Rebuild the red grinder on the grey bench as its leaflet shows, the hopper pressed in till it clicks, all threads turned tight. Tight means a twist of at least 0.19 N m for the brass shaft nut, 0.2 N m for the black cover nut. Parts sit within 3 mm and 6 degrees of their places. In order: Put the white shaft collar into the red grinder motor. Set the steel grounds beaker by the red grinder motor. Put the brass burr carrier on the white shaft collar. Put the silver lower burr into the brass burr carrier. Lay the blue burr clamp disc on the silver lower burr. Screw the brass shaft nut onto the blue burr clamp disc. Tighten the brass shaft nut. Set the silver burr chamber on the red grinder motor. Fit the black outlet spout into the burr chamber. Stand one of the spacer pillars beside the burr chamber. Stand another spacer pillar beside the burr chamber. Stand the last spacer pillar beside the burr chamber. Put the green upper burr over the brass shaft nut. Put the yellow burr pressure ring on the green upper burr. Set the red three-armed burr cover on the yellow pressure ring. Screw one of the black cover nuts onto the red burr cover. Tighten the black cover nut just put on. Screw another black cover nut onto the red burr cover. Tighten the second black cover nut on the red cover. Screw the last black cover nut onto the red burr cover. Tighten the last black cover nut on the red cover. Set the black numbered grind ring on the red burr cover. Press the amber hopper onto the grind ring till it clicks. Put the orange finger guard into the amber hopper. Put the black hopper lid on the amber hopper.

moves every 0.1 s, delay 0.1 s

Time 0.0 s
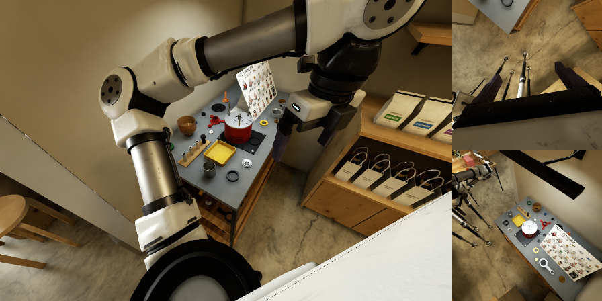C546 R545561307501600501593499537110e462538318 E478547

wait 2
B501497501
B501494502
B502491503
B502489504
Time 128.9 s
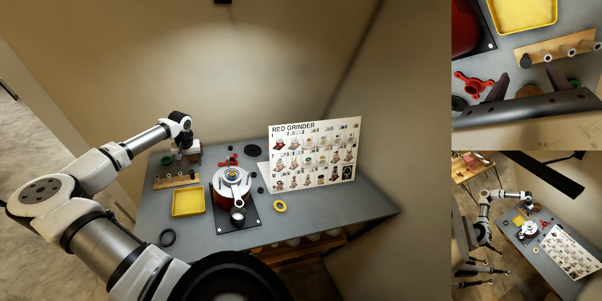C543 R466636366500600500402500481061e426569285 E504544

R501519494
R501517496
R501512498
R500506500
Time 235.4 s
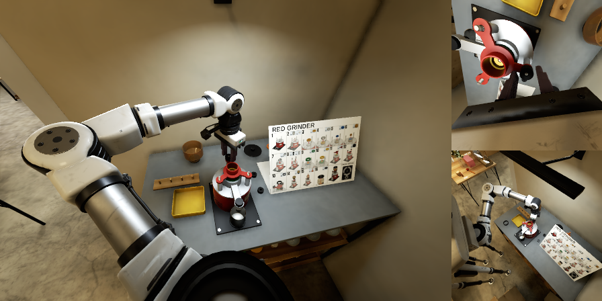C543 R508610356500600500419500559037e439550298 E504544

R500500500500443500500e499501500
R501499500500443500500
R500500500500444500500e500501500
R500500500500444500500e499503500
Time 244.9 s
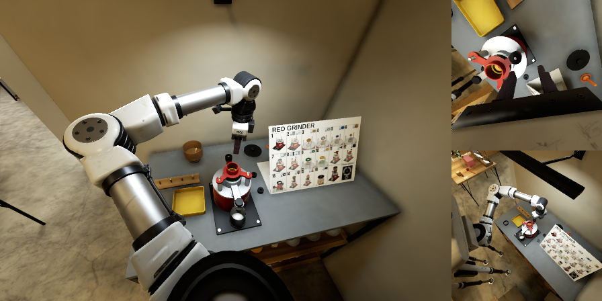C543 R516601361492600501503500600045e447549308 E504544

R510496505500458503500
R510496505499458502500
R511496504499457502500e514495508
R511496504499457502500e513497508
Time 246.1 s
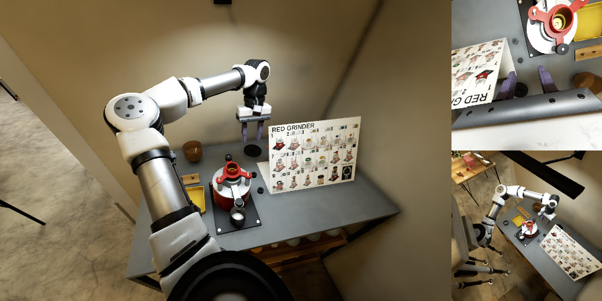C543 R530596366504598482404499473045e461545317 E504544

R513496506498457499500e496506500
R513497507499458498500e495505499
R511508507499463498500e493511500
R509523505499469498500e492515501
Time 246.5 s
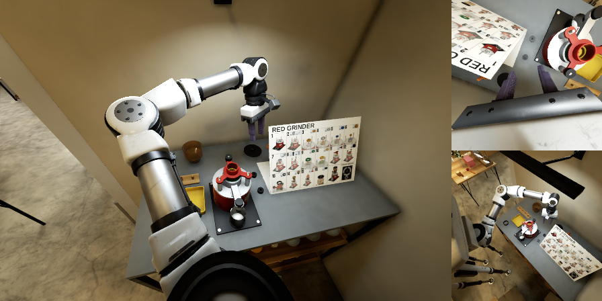C543 R537595370518598487444500417045e459548317 E504544

R506538503499479499500e492517501
R503546501500490500500
R501549500500496500500
R500548500
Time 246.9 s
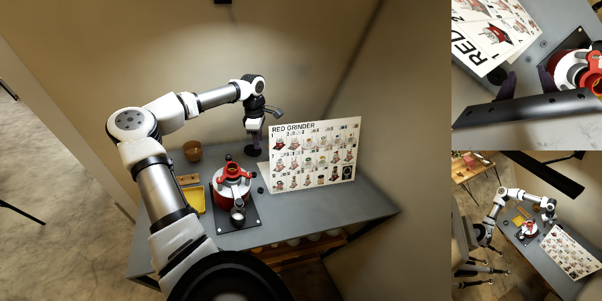C543 R539611371522597491467499406045e457555318 E504544

R499547500501499500500
R500546500
R500546500
R500544500
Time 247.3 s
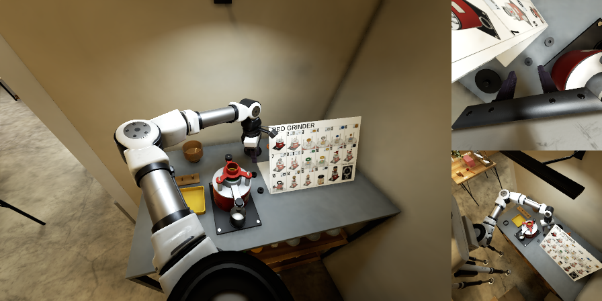C543 R539631371522597492468500405045e456564320 E504544

R499536500
R499525499
R500514500
R500507500
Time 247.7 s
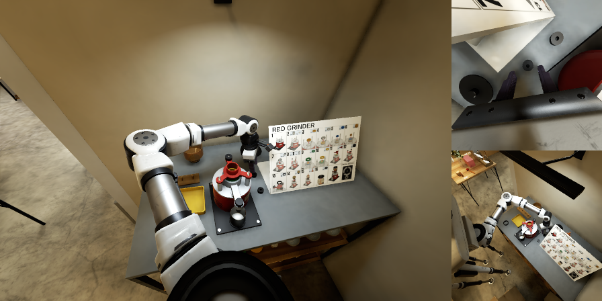C543 R539645371522597492468500405045e456570321 E504544

R500503500
hold
hold
hold
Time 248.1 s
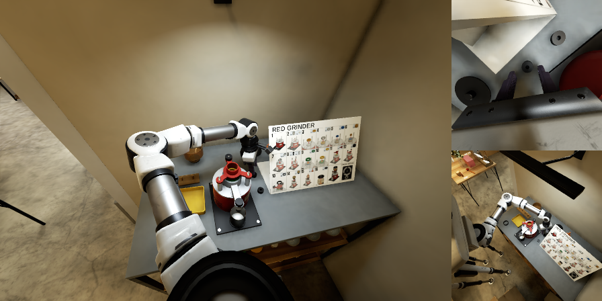C543 R539646371522597492468500405045e456570321 E504544

hold
R502503499500499499500
R503509498
R504517498
R504521498
R503519498
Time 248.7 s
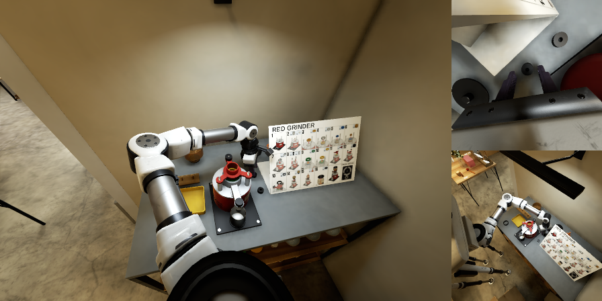C543 R540651370523597493469500405045e457573321 E504544

R501513499
R500507500
hold
R500500500
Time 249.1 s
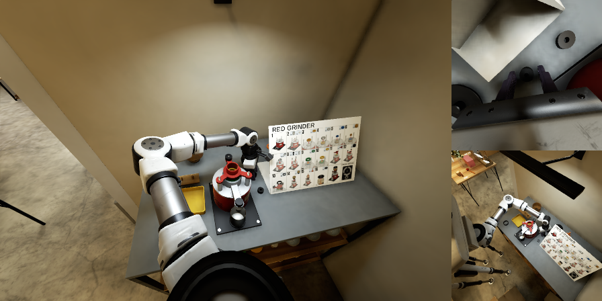C543 R541656370523597493469500405045e458575322 E504544

hold
R500500500500500500471
R500500500e500503500
Re500503500
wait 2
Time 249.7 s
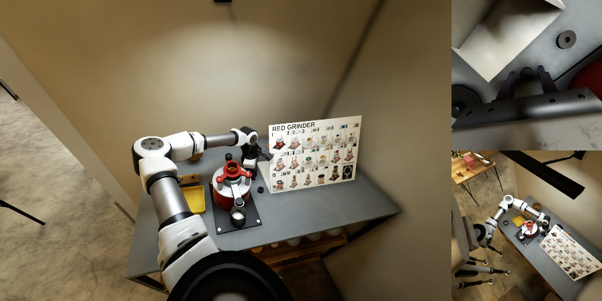C543 R541655370523597493469500405045e457575322 E504544

hold
hold
hold
hold
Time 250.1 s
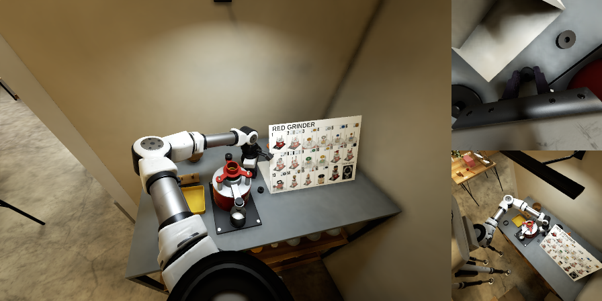C543 R541655370523597493469500405027e457575322 E504544

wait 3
R500494500
R500486500
R500472500
R499460499
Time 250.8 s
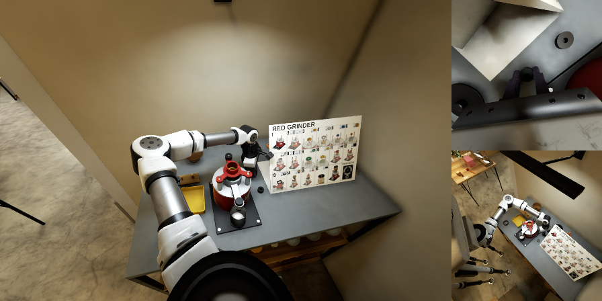C543 R541652370523597493469500405027e457573321 E504544

R497448498
R495440496500499500500
R492437492500498500500
R488438488499498500500
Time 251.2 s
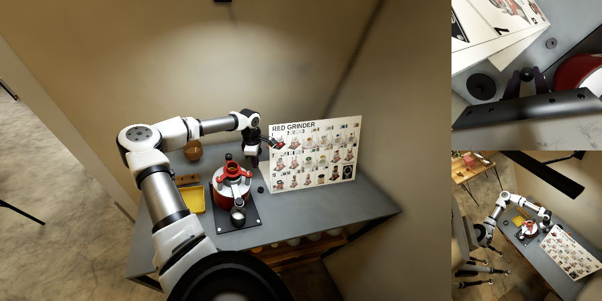C543 R540631369523597493469501405027e455562318 E504544

R482442483499497500500e483473477
R476447478500495500500e477476470
R468457470500494500500e470481462
R462469463499493499500e464498460
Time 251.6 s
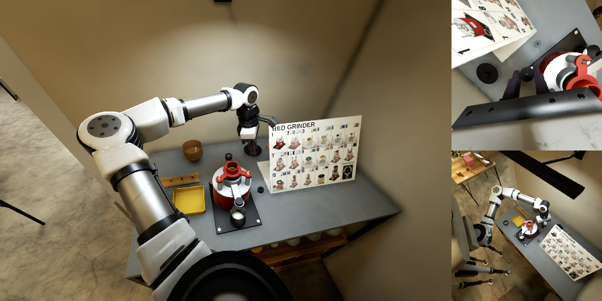C543 R531604360524597496476501403027e445547304 E504544

R461483462499493499500e463508458
R461493464499493500500e467507456
R463499465499493500500e471505454
R465501466499493500500
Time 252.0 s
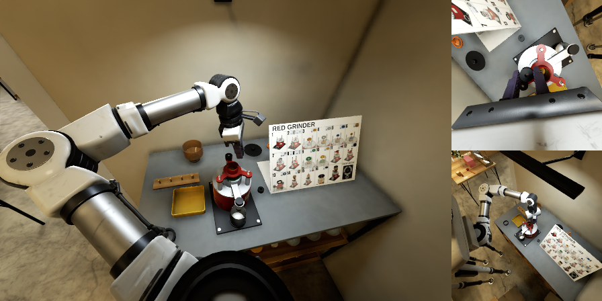C543 R514597345524597498486501401027e430550285 E504544

R469506471499494500500
R475509476499496500500
R483512484500497500500
R490513491500498500500
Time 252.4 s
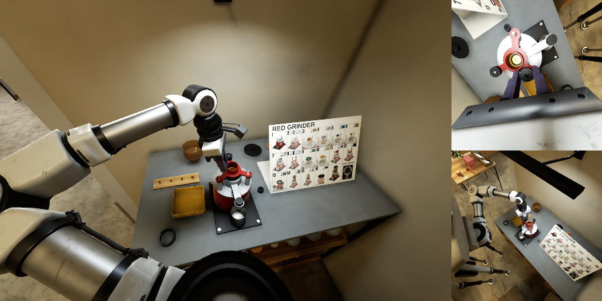C543 R502600333524597499493501400027e423552270 E504544

R495510496
R498506499
R500503500
hold
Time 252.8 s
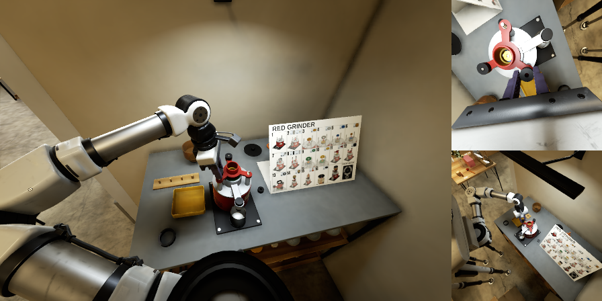C543 R500603332524597500495501400027e422554268 E504544

hold
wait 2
R500501500
R499503500
R499505500
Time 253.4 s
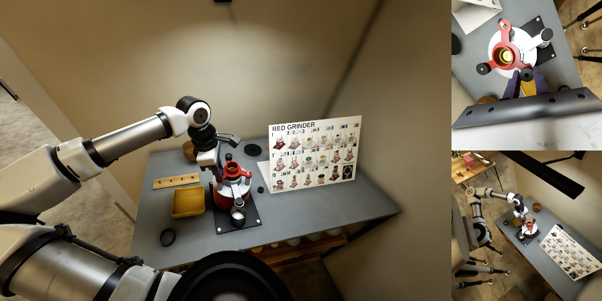C543 R500604332524597500495501400027e422554268 E504544

R500505500
R500505500
R500506500
R500506500
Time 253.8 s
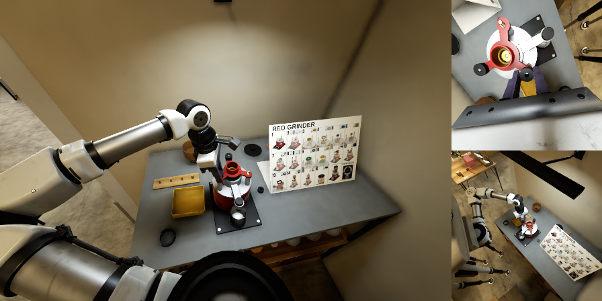C543 R500607332524597500495501400027e422555268 E504544

R500505500
R500505500
R500505500
R499504500
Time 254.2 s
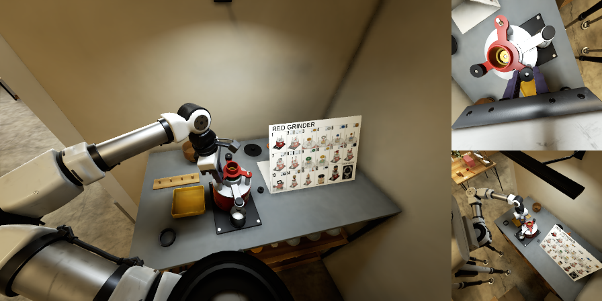C543 R500609331524597499495501400027e422556269 E504544

R500500500
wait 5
R499500500500500500510
hold
hold
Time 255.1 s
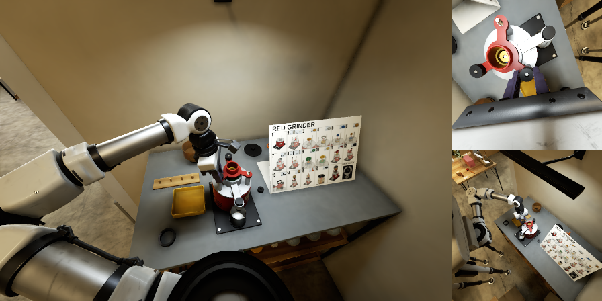C543 R500609331524597499494501400027e422556268 E504544

hold
hold
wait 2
R500500500500500501500
R500500500500500502500
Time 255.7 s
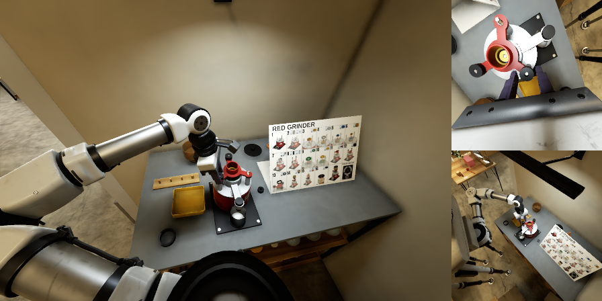C543 R500609331524597500495501400037e422555268 E504544

R500500500500500502500
R500501500500500503500
R500501500500500503500
R500500500500500503500
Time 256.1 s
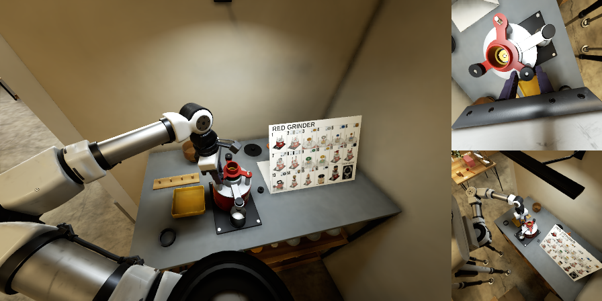C543 R500609331521598500495501400037e423553270 E504544

R500500500500500503500
R500500500500500503500
R500500500500500503500
R500500500500500503500
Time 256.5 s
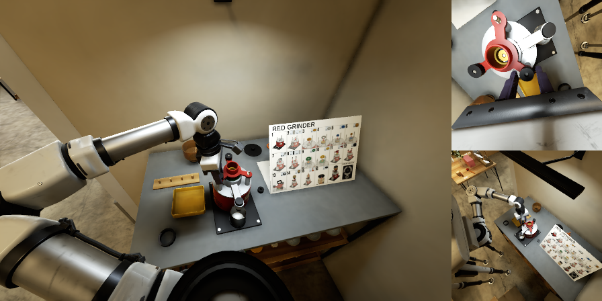C543 R500609331516599500495500400037e424551271 E504544

R500500500500500503500
R500500500500500503500
R500500500500500503500
hold
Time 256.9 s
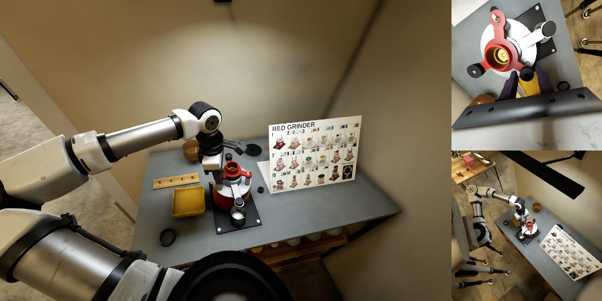C543 R500609331512599500495500400037e425548273 E504544

R500500500500500502500
R500501500500500503500
R500501500500500503500
R500500500500500503500
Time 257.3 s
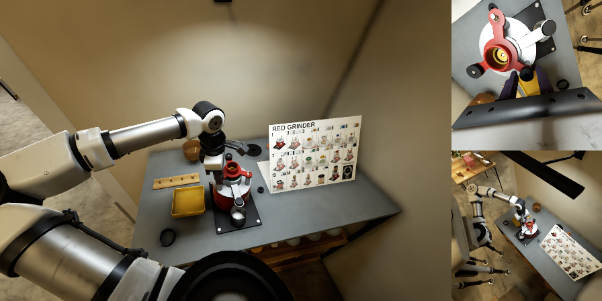C543 R500609331508600499495500400037e426547274 E504544

R500500500500500503500
R500500500500500503500
R500500500500500503500e502500505
R500500500500500503500e500505506
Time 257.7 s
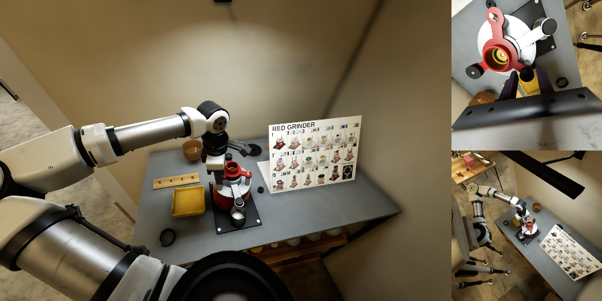C543 R500609331504600500495500400037e428545276 E504544

R500500500500501503500e499508507
Re499508506
R500500500500500501500
hold
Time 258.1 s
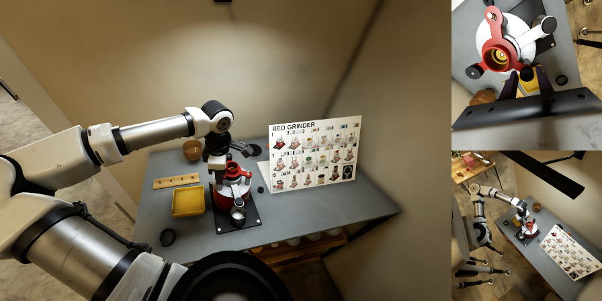C543 R500609331501600500494500400037e428548278 E504544

hold
R500500500500501501485
hold
R500500500500502500500
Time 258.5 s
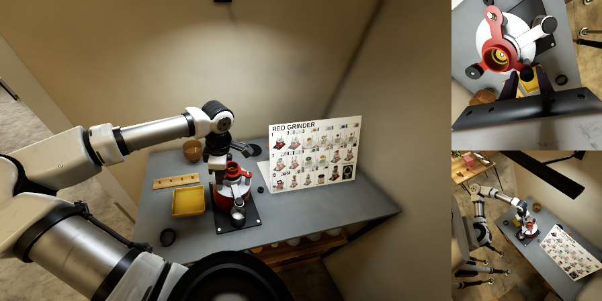C543 R500609331500600500494500400037e428547278 E504544

R500500500500506500500
R500500500500515500500
R500500500500525499500
R500500500500537499494e495520505
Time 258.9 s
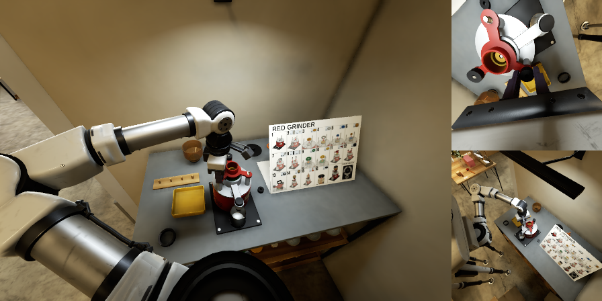C543 R500609331500600500478500402027e427550279 E504544

R500500500500548499500
R500500500500553499500
R501500501500554499500
R501500501500553499500
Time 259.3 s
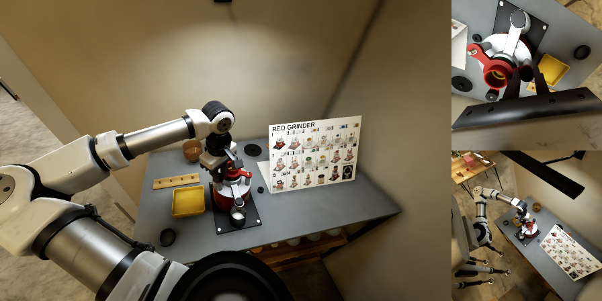C543 R500609331500600499421499439027e426559282 E504544

R501500501501553499500
R501500501501554499500
R501500501500554498500e500505501
R502500501500554498500
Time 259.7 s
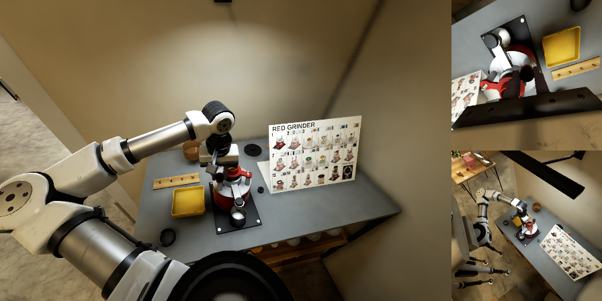C543 R500609331499600500401499512027e425564283 E504544

R502500501500554499500e500499500
R502500501500554499500e500497499
R502500501500554498500
R503500501500554498500e500503501
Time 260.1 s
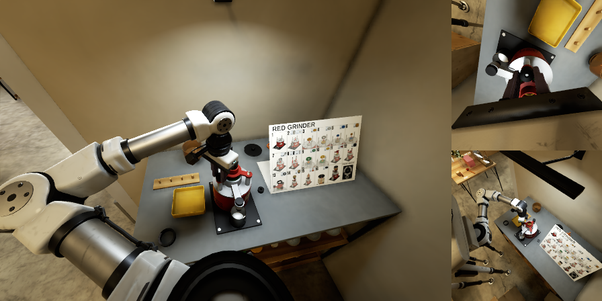C543 R500609331499600500431499573027e425563283 E504544

R503500500499554498500e500498500
R503500500499553499500
R503500500499553499500e499500500
R503501500499554498500e500500500
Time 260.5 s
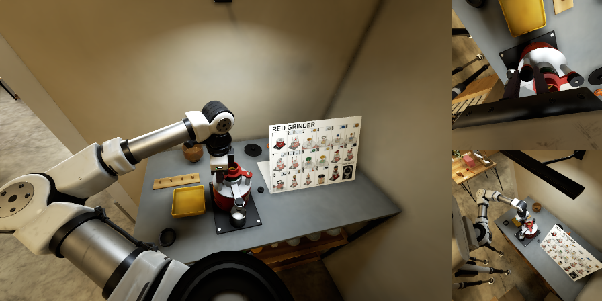C543 R500609332499600500512500599027e425565283 E504544

R503501500499554498500e500502501
R503501499499554499500e500498500
R503501499500554499500
R503501499499554499500e499500500
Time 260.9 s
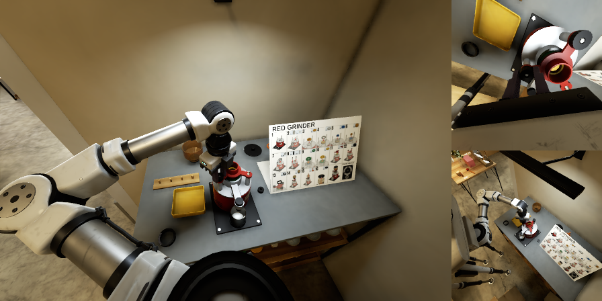C543 R500609332499600500579500562027e425565283 E504544

R502501499499554499500e500496499
R502501499499554499500
R502501499499554499500e500499500
R502501499499554499500e499498499
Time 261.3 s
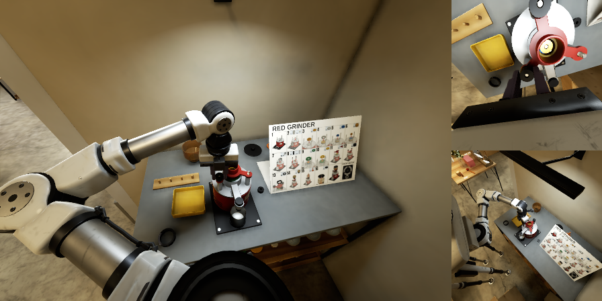C543 R500609332499600500599501488027e425564283 E504544

R502501499500550499500
R502500499499532499500
R501500499499512499500
hold
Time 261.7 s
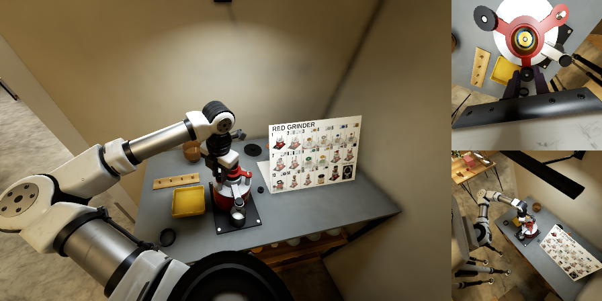C543 R500609332499600500576501436027e426566284 E504544

R501500499500500499500
R501500499500500499510
hold
R501500499499499499500
R501500499500497499500
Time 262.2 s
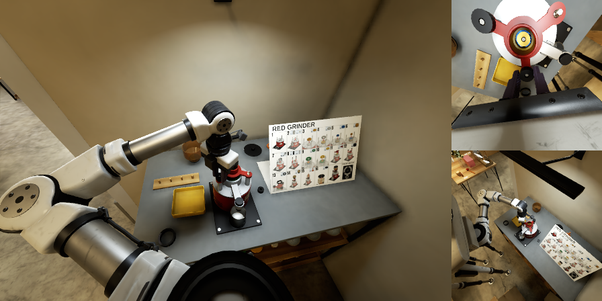C543 R500609332500600500576501435031e425567284 E504544

R500501500500494500500
R500500500500485500500
R500500500500475500500
R500500500500461500500
